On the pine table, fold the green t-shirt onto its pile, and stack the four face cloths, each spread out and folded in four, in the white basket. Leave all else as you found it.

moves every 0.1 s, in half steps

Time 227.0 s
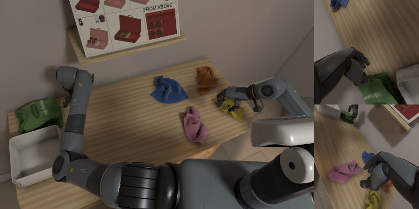C555 R602692388500600500418500557035t517521623i526572625m506572625r485572621e676663310 L421714389442579481440443444034t516479624i526428625m506428625r485428621e453672303

hold
L498498497502496499500t500503500i500497500m500497500r500497500
L492494491502490496500t500501500i500498500m500499500r500498500
L490492487503486494500t500506500i501493500m500493500r499493500
L486490483505484493500t500501500i500499500m500499500r500499500
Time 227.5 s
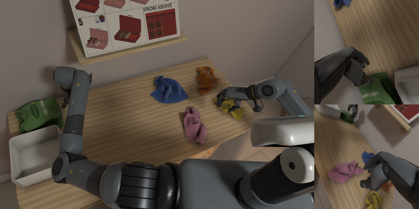C555 R602692388500600500418500557035t517521623i526572625m506572625r485572621e676663310 L420713388445581479442445440039t516481624i526425625m506425625r485425621e453672302

L485490481507482492500t500506500i501494500m500494500r499494500
L485488481507480489500t500502500i500499500m500499500r500499500
L484486479507478489500t500507500i501494500m500494500r499493500
L481486479508476491500t500501500i500499500m500499500r500499500
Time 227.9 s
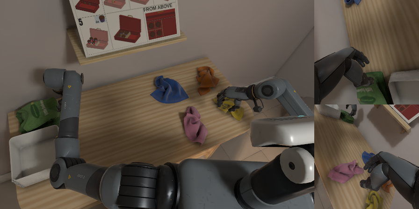C555 R602692388500600500418500557035t517521623i526572625m506572625r485572621e676663310 L417711383455586476448453429048t516485624i526421625m506421625r485421621e452673298

L480488477508474491500t500506500i501494500m500494500r499494500
L481488479508476491500t501502500i500499500m500499500r500499500
L481488479510476490500t501507500i501494500m500493500r499494500
L478490478510474490500t500502500i500498500m500498500r500498500
